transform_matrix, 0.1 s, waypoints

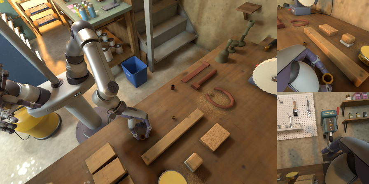R 424 -68 219, 66 56 -50, 74 -40 54, 106, tips 16 -12 136, 28 115 137, 5 116 138, -18 116 134. L 703 243 18, 57 -27 -78, -33 -94 9, 5, tips 16 -30 136, 24 -68 138, 5 -35 96, -11 -30 85. Camera 888 171 611, -53 27 -80, 60 79 -12
right matrix: -0.106 0.741 0.663 0.424 0.727 -0.397 0.560 -0.068 0.678 0.542 -0.496 0.219; gripper: 0.106; thumb: 0.016 -0.012 0.136; index: 0.028 0.115 0.137; middle: 0.005 0.116 0.138; ring: -0.018 0.116 0.134
left matrix: 0.754 -0.330 0.568 0.703 -0.205 -0.940 -0.274 0.243 0.624 0.090 -0.776 0.018; gripper: 0.005; thumb: 0.016 -0.030 0.136; index: 0.024 -0.068 0.138; middle: 0.005 -0.035 0.096; ring: -0.011 -0.030 0.085

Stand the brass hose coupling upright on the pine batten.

left matrix: 0.752 -0.331 0.570 0.703 -0.208 -0.940 -0.271 0.243 0.625 0.085 -0.776 0.033; gripper: 0.000; thumb: 0.017 -0.040 0.135; index: 0.023 -0.059 0.135; middle: 0.005 -0.032 0.089; ring: -0.011 -0.028 0.079
